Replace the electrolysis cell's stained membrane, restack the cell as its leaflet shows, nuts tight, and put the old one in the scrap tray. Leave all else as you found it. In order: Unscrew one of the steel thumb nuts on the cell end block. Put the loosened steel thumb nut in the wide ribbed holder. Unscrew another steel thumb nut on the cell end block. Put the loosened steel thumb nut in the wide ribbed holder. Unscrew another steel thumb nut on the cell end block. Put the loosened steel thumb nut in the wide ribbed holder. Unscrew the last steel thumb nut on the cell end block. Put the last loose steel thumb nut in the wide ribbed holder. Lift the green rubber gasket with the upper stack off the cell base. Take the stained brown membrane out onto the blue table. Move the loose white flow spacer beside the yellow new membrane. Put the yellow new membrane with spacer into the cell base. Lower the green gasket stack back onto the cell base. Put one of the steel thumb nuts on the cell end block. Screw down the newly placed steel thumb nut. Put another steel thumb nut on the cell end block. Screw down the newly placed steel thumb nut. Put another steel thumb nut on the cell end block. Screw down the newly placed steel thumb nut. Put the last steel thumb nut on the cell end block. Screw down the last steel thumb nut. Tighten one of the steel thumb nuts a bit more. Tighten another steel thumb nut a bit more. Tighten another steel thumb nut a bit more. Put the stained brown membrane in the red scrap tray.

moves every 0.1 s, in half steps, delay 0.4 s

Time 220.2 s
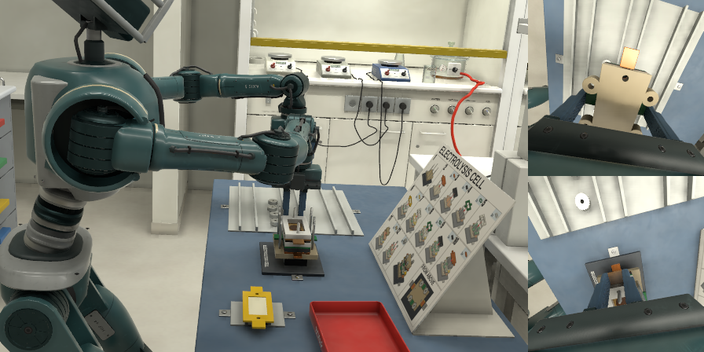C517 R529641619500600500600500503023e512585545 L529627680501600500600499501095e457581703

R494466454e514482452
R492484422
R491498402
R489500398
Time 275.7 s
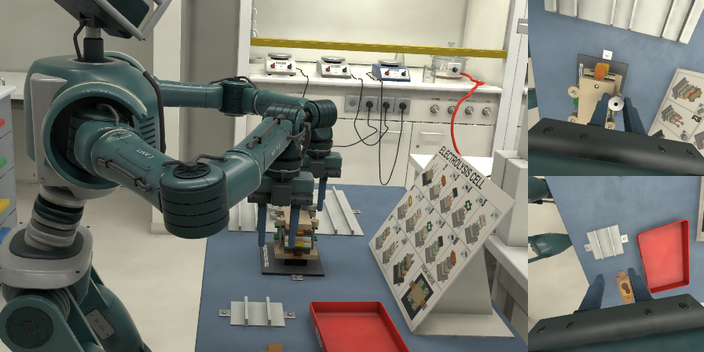C517 R516620526500600500600500502042e485577458 L538631608501600500599499488025e491581667

L501500498499616502500
L501500498500618500500
L501500498498618499500
L501500498498616499500
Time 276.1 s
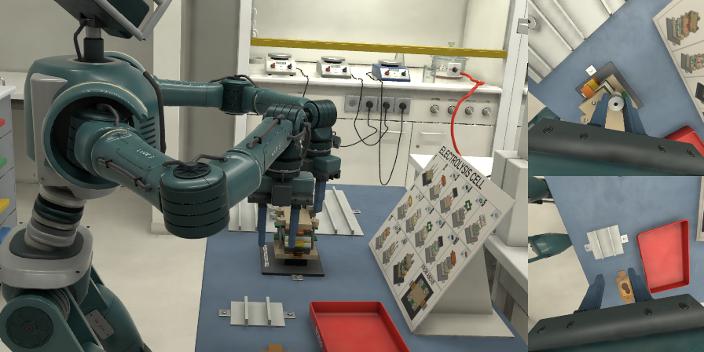C517 R516620526500600500600500502042e485577458 L538631608501600501558500418025e491580667

L501500498500608500500
L500500500500570500500
L502500501500530500500
hold
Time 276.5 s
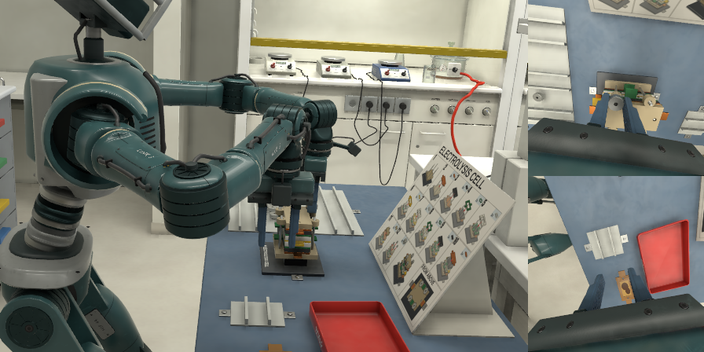C517 R516620526500600500600500502042e485577458 L538631608501600500478500402025e491579667

hold
L502500501500498500517
hold
L500500500
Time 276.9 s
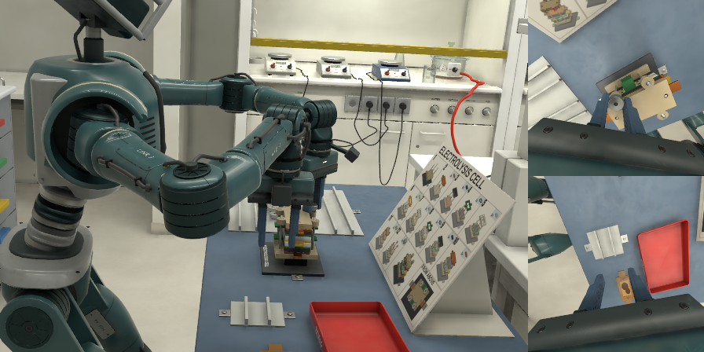C517 R516620526500600500600500502042e485577458 L538631608501600500433501426025e491578667

hold
L498496499
L499476502500498500500
L497456508500486500500
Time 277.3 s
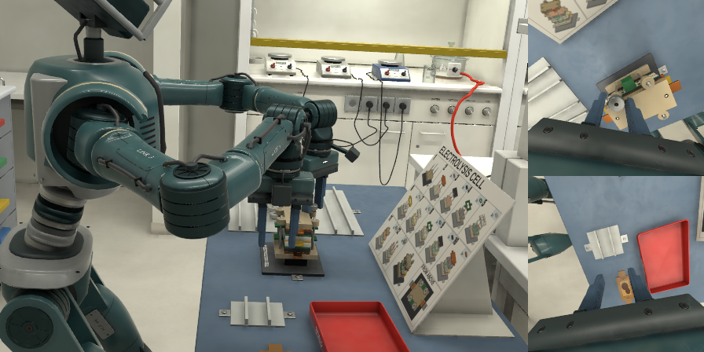C517 R516620526500600500600500502042e485577458 L538631608501600500433501426039e491578667

L490458524500452500500
L482474543500416500500
L478490554499396502500
L476498556499392502500
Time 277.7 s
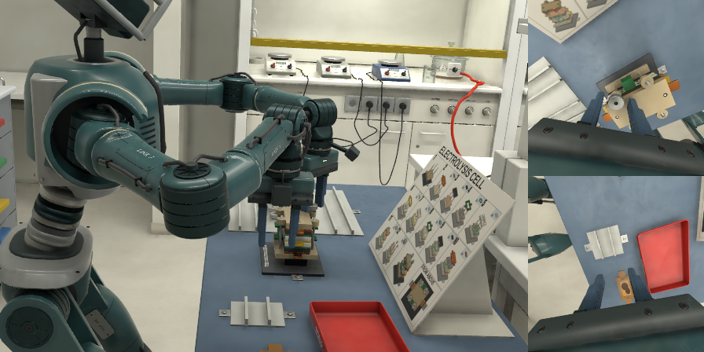C517 R516620526500600500600500502042e485577458 L538629608501600500433501426042e491578667

L476502556500390500500
L476502556502390501500
L479504555502390501500e468494544
L479508555500392500500
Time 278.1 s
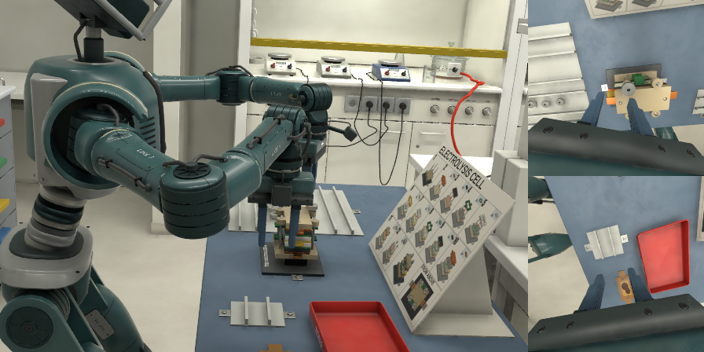C517 R516620526500600500600500502042e485577458 L535623616501600500478500403042e487575674

L480512554500390500500
L481516552500390500500
L484522551502392501500
L484526551501392503500
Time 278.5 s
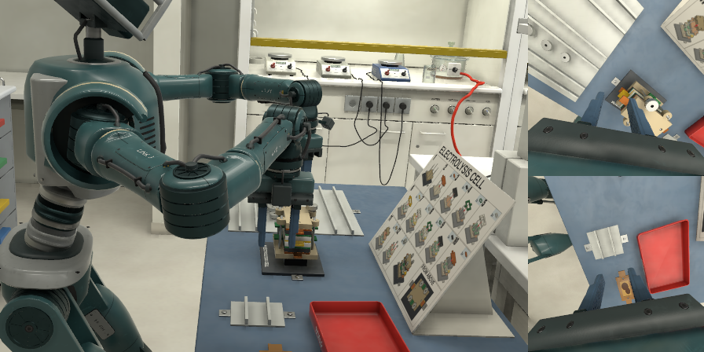C517 R516620526500600500600500502042e485577458 L530624627501600500553500415042e480575684

L484528551499390502500
L484528551500390500500
L484526551502390501500
L484526551502392501500
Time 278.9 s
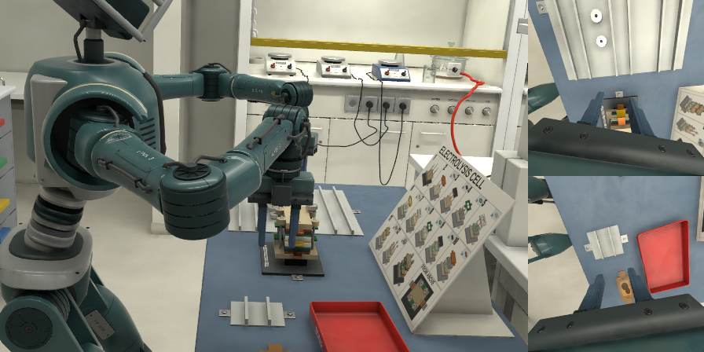C517 R516620526500600500600500502042e485578458 L526627638501600500598499478042e473577691

L484526551502392501500
L484528551501392498500e463506521
L486540548501398498500e464506520
L487554544500412500500
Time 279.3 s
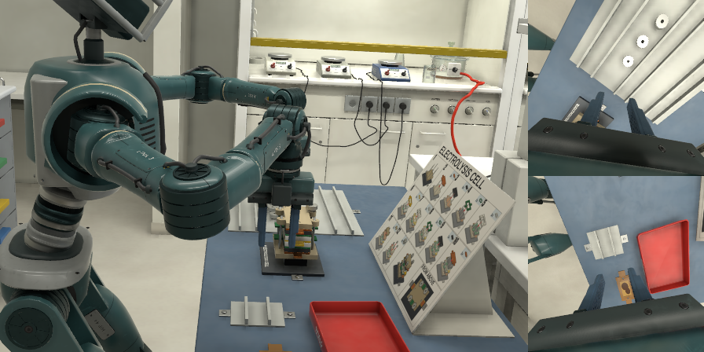C517 R516620526500600500600500502042e485578458 L523633649500600500584500554042e465580697

L492562528500444500500
L497556512502476501500
L499534502
hold
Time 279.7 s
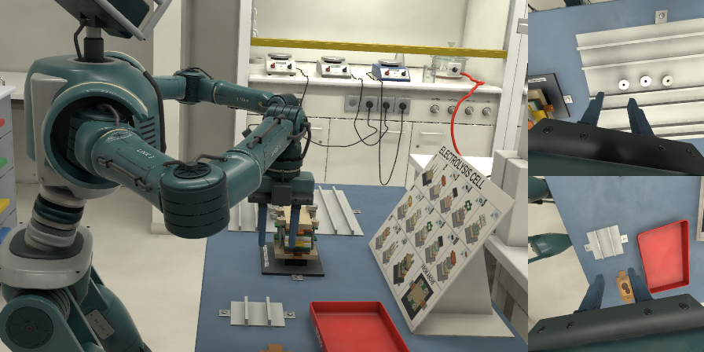C517 R516620526500600500600500502042e485577458 L520639660501600500524500597042e457581702

hold
hold
hold
hold
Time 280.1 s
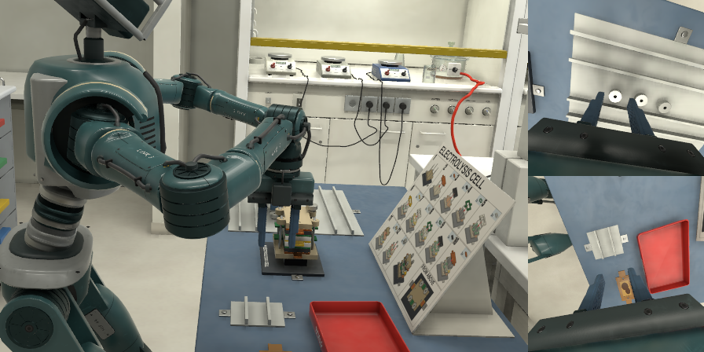C517 R516620526500600500600500502042e485577458 L519650663500600500498500600042e455585703

hold
L504516498501500498500
L504532498
L502538497
L503530499
L500520500
hold
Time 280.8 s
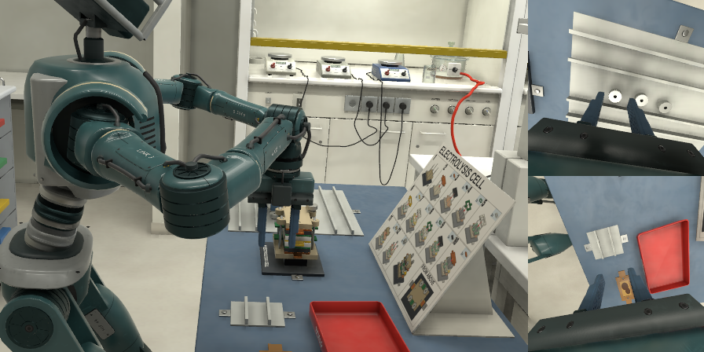C517 R516620526500600500600500502042e485577458 L519651663501600500498500600042e456585702

hold
hold
hold
L500498500498500499460
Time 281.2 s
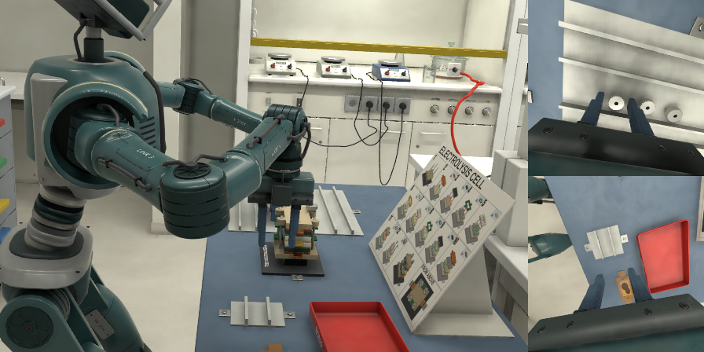C517 R516620526500600500600500502042e485577458 L520657663501600500498500600042e456588702

L500500500498500499460
L500500500500500500460
hold
hold
hold
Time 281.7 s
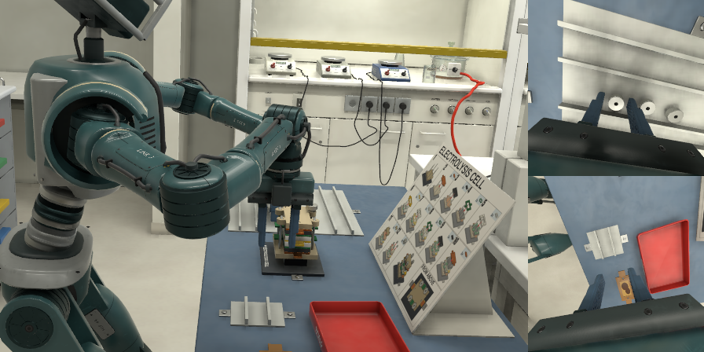C517 R516620526500600500600500502042e485577458 L520657663501600500498501600036e456588702

L500486500
L501464498
L501440487500490500500
L500424467500478500500
L502420444500462500500
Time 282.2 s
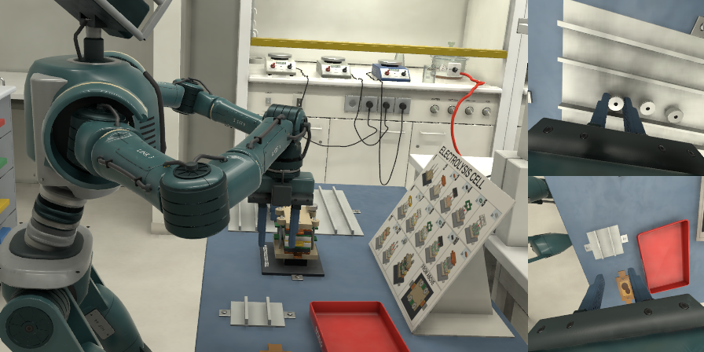C517 R516620526500600500600500502042e485577458 L520657663501600500498500600024e456588702

L503428424499446502500
L503434412499438502500e552480469
L502436407500434500500e555474466
L501440404502434501500
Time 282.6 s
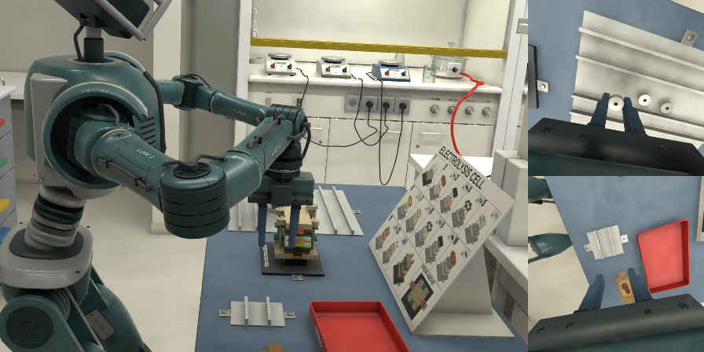C517 R516620526500600500600500502042e485577458 L520646660502600500491500600024e457585702

L502450402502432501500
L504462396500432500500
L503476393500432500500
L504486389500432500500
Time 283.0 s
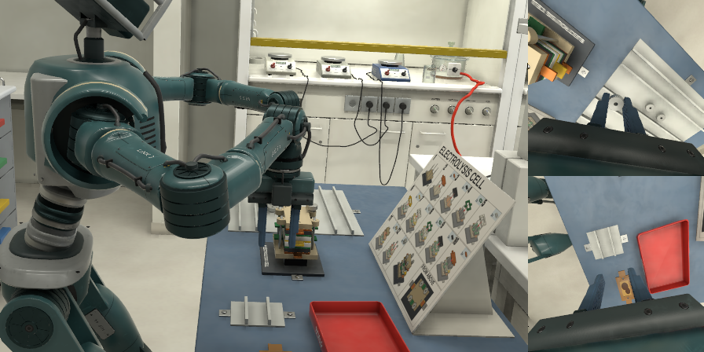C517 R516620526500600500600500502042e485577458 L520632643501600500451501587024e466580697

L504494389500432500500
L503498391498434499500
L503498391498434499500
L502504407500444500500
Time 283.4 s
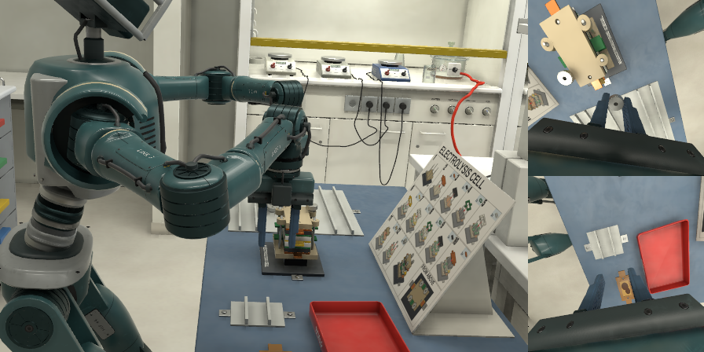C517 R516620526500600500600500502042e485577458 L521623622501600501416500555024e480577684

L501518434500462500500
L501522465498478499500
hold
hold
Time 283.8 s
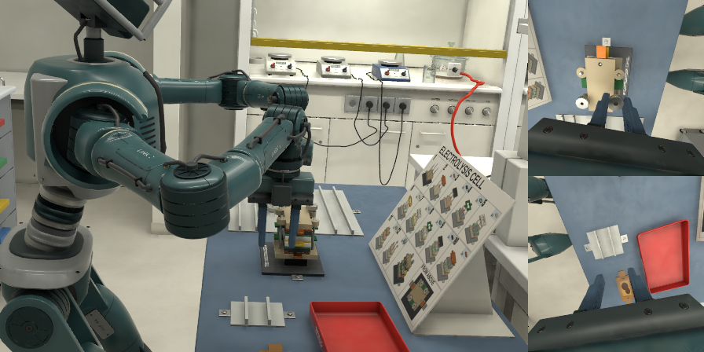C517 R516620526500600500600500502042e485577458 L521623599501600500400501510024e491577667

hold
hold
hold
hold
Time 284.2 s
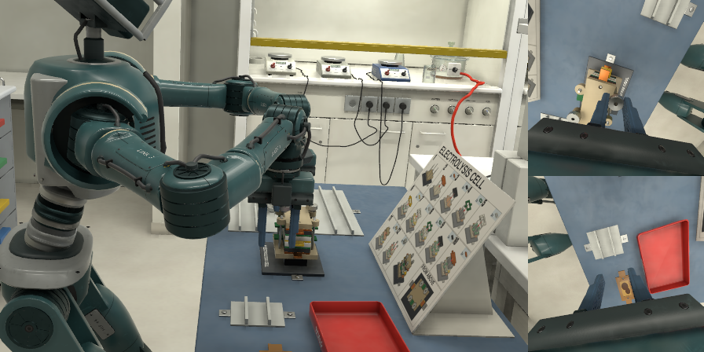C517 R516620526500600500600500502042e485577458 L521626589501600500400501491024e494579659

hold
L497504508
L496510514500498500500
L495514516
L495512511
L498512506
L499512502
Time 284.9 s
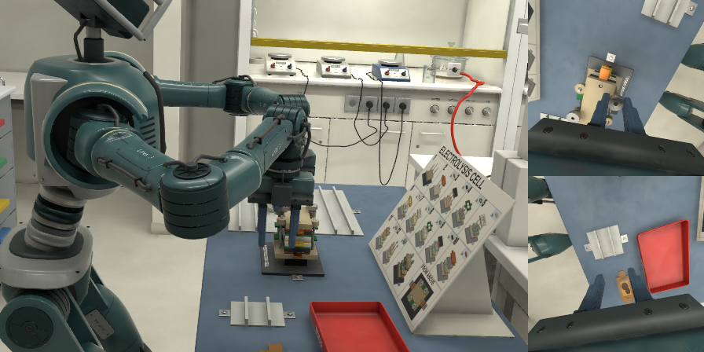C517 R516620526500600500600500502042e485577458 L521626591501600500400501491024e494579660

L500512500
L500510500500508500500
L500506500500546500500
L502504501500588500500
